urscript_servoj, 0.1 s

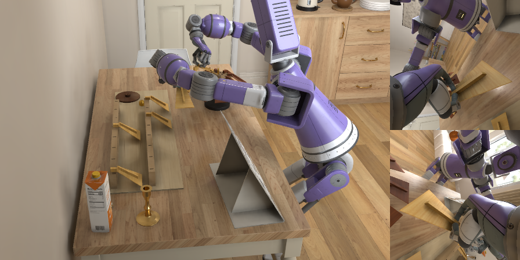R joints 135 58 -92 79 -36 100 50, 488 -232 301, 25 47 -85, -87 49 2, 0, tips 17 37 106, 19 56 108, 6 45 63, -10 43 55. L joints 132 14 -97 61 -32 82 53, 537 -71 265, 19 -50 -85, 94 35 0, 0, tips 17 -36 106, 19 -54 108, 7 -45 64, -10 -42 56. Torso joints 360. Base. Camera 127 1790 1147, 16 -85 -50, -98 -19 1
servoj([2.3531, 1.0070, -1.5995, 1.3811, -0.6239, 1.7504, 0.8783]) # right
rq_move(255) # right
set_thumb([0.017, 0.037, 0.106]) # right
set_index([0.019, 0.056, 0.108]) # right
set_middle([0.006, 0.045, 0.063]) # right
set_ring([-0.010, 0.043, 0.055]) # right
servoj([2.3030, 0.2429, -1.6888, 1.0624, -0.5662, 1.4293, 0.9316]) # left
rq_move(255) # left
set_thumb([0.017, -0.036, 0.106]) # left
set_index([0.019, -0.054, 0.108]) # left
set_middle([0.007, -0.045, 0.064]) # left
set_ring([-0.010, -0.042, 0.056]) # left
set_torso([0.360])
set_base([0.000, 0.000, 0.0000])

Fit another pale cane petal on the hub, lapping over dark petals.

servoj([2.3569, 1.0052, -1.6022, 1.3693, -0.6246, 1.7795, 0.8736]) # right
set_thumb([0.020, 0.054, 0.095]) # right
set_index([0.022, 0.039, 0.096]) # right
set_middle([0.006, 0.046, 0.063]) # right
set_ring([-0.010, 0.044, 0.055]) # right
servoj([2.2810, 0.1600, -1.6816, 1.0230, -0.5663, 1.5168, 0.8587]) # left
set_thumb([0.020, -0.053, 0.095]) # left
set_index([0.022, -0.038, 0.096]) # left
set_base([0.000, 0.000, 0.0001])
